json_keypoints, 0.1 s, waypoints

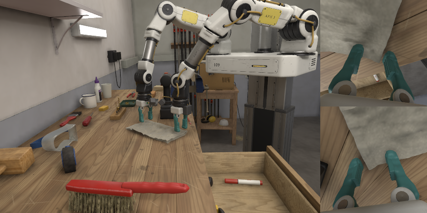R 428 -320 910, 0 0 -100, 100 2 0, 36. L 411 -108 911, 0 -2 -100, -100 -7 0, 32. Camera 1056 519 1238, -63 -73 -25, -75 66 -5
{"right": {"points": [427.6, -319.9, 1030.2, 399.7, -320.5, 910.1, 456.1, -319.5, 910.2]}, "left": {"points": [411.1, -106.2, 1031.2, 385.3, -109.9, 911.3, 436.9, -106.3, 911.2]}}

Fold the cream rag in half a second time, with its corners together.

{"right": {"points": [432.1, -318.3, 1061.2, 405.0, -310.2, 941.2, 459.1, -326.3, 941.2]}, "left": {"points": [416.5, -83.1, 1074.2, 390.4, -94.4, 954.8, 442.1, -93.2, 954.5]}}
